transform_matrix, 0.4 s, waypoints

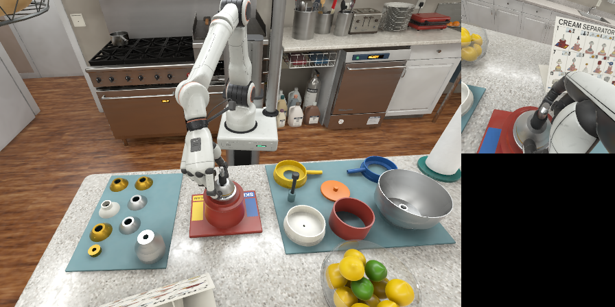R 612 -27 1067, -2 33 -94, 99 -9 -5, 37, tips 25 27 164, 22 105 164, 9 64 89, -15 61 80, -31 59 72. Base. Camera 1152 64 1653, -76 -9 -64, -9 100 -3
matrix: 0.107 0.994 -0.019 0.612 0.938 -0.094 0.334 -0.027 0.331 -0.053 -0.942 1.067; gripper: 0.037; thumb: 0.025 0.027 0.164; index: 0.022 0.105 0.164; middle: 0.009 0.064 0.089; ring: -0.015 0.061 0.080; little: -0.031 0.059 0.072
base: 0.000 0.000 0.000

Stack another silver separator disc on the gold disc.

matrix: 0.107 0.994 -0.020 0.612 0.938 -0.094 0.334 -0.027 0.331 -0.054 -0.942 1.079; gripper: 0.041; thumb: 0.025 0.024 0.170; index: 0.022 0.108 0.170; little: -0.031 0.059 0.073
